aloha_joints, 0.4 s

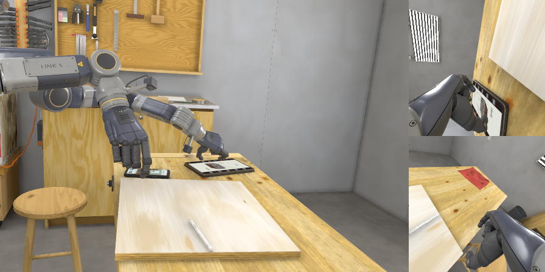R joints 2 107 -91 63 71 -88 88, 604 27 211, 0 12 -99, 91 -42 -5, 40, tips 15 8 120, 15 82 116, 6 44 74, -10 40 66, -21 39 60. L joints 80 85 -97 80 34 -70 30, 453 646 76, -31 55 -77, -87 -49 0, 38, tips 15 -7 121, 16 -78 111, 6 -44 74, -10 -40 66, -22 -39 60. Torso joints 547. Camera 1112 -571 468, -49 85 -21, 86 51 7
[1.397, 1.489, -1.687, 1.402, 0.599, -1.221, 0.519, 0.40, 0.015, -0.007, 0.121, 0.016, -0.078, 0.111, 0.006, -0.044, 0.074, -0.010, -0.040, 0.066, -0.022, -0.039, 0.060, 0.031, 1.859, -1.588, 1.100, 1.243, -1.543, 1.532, 0.42, 0.015, 0.008, 0.120, 0.015, 0.082, 0.116, 0.006, 0.044, 0.074, -0.010, 0.040, 0.066, -0.021, 0.039, 0.060, 0.547]

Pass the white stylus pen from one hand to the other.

[1.508, 1.523, -1.575, 1.522, 0.827, -1.077, 0.283, 0.19, 0.016, -0.022, 0.107, 0.017, -0.070, 0.107, 0.006, -0.043, 0.075, -0.010, -0.040, 0.066, -0.022, -0.039, 0.060, 0.007, 1.781, -1.632, 1.109, 1.179, -1.321, 1.352, 0.23, 0.016, 0.024, 0.106, 0.017, 0.073, 0.107, 0.007, 0.043, 0.074, -0.010, 0.040, 0.065, -0.021, 0.039, 0.059, 0.549]
